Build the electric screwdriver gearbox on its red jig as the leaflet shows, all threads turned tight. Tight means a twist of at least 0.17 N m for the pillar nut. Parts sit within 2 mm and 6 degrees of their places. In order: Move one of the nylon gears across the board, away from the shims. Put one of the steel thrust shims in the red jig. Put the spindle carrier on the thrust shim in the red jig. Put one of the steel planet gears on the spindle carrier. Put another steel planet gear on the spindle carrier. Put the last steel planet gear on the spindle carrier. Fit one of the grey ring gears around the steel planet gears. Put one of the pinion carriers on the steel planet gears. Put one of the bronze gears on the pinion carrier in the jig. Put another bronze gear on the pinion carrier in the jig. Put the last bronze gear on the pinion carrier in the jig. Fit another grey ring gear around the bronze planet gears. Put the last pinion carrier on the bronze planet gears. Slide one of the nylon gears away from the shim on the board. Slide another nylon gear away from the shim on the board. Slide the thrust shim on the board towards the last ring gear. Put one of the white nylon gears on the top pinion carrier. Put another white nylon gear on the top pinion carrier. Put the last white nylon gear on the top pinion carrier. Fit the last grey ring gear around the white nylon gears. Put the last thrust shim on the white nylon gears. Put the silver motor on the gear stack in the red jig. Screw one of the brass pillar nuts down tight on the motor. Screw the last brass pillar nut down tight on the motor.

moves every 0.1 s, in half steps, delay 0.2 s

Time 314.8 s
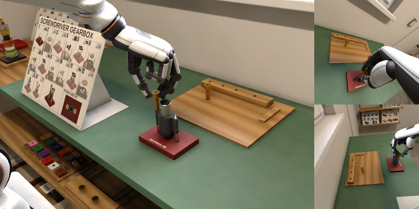C530 R492610449501600501599499511015t522548677i534584678m509586678r486561579l469560572e398516362

R502498501496602502500
R502500501496602502500
R501500498496600502500
R501500498498602503500
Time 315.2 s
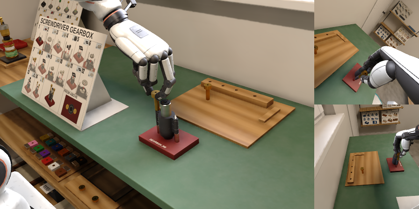C530 R492610449501600501576499435015t522548677i534584678m509586678r486561579l469560572e410516379

R501500498498602503500
R501500498499602502500
R501502498500598503500
R501500498500588503500
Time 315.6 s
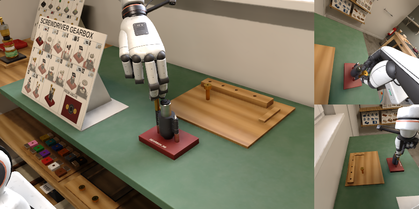C530 R493610449501600499510499400015t522548677i534583678m509585678r486561579l469560572e424522399

R501500498500570503500
R500500497500540503500
hold
hold
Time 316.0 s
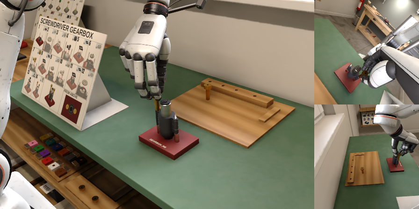C530 R493610449501600498453499412015t522548677i534583678m509586678r486561579l469560572e435529406

hold
Rt500511497i499495498m499495498
Rt500505498i499497499m500497499
Rt500499500i500501500m501500500
Rm500501500
Rt500499500i500502500m500502500
Rt500498500i500502500m500502500
Rt500497500i500503500m500504500
